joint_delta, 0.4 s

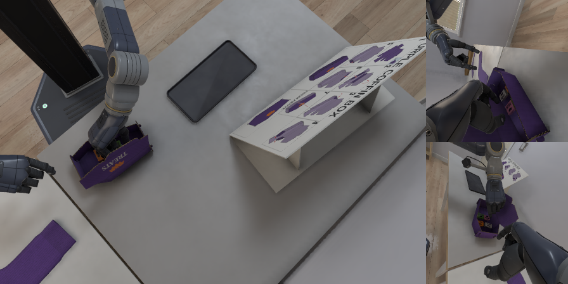R joints 16 8 -6 108 40 -97 -57, 414 -143 102, 5 8 -100, 51 85 9, 43, tips 15 8 125, 15 88 125, 6 43 74, -10 40 66, -22 39 59. L joints 12 7 -24 98 38 -73 -94, 459 39 50, 50 -4 -87, 8 100 0, 13, tips 15 -28 124, 16 -69 125, 6 -44 69, -10 -41 61, -21 -40 55. Torso joints 585. Base. Camera 758 126 916, -22 14 -97, 54 84 0

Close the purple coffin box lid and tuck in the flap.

R500500500499500500500476t500517500i500481500m500500500r500499499l500500500 L552496554571560383577503t500504500i500500500m500500504r500501504l500501504 B500500500
